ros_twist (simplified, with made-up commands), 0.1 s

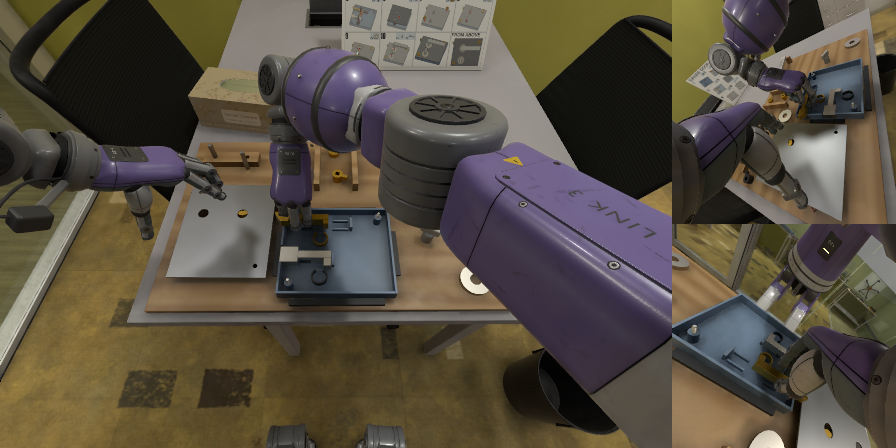R 473 62 792, -5 3 -100, -100 -2 5, 7, tips 15 36 124, 24 58 125, 6 58 126, -10 43 55. L 429 233 870, 0 0 -100, -65 76 0, 96, tips 15 12 123, 21 -106 124, 4 -106 125, -13 -107 122. Base. Head 0 58. Camera 170 0 1247, 53 0 -85, 0 -100 0

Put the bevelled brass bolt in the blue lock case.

right_twist: {linear: {x: -0.001, y: 0.000, z: -0.033}, angular: {x: 0.00, y: 0.00, z: 0.00}}
right_gripper: {position: 0.000}
right_thumb: {thumb_x: 0.000, thumb_y: 0.000, thumb_z: 0.000}
right_index: {index_x: 0.000, index_y: 0.000, index_z: 0.000}
right_middle: {middle_x: 0.000, middle_y: 0.000, middle_z: 0.000}
right_ring: {ring_x: 0.000, ring_y: 0.000, ring_z: 0.000}
left_twist: {linear: {x: 0.000, y: 0.000, z: 0.000}, angular: {x: 0.00, y: 0.00, z: 0.00}}
left_gripper: {position: 0.096}
left_thumb: {thumb_x: 0.000, thumb_y: 0.000, thumb_z: 0.000}
left_index: {index_x: 0.000, index_y: 0.000, index_z: 0.000}
left_middle: {middle_x: 0.000, middle_y: 0.000, middle_z: 0.000}
left_ring: {ring_x: 0.000, ring_y: 0.000, ring_z: 0.000}
cmd_vel: {linear: {x: 0.000, y: 0.000}, angular: {z: 0.00}}
head: {pan: 0.00, tilt: 0.00}
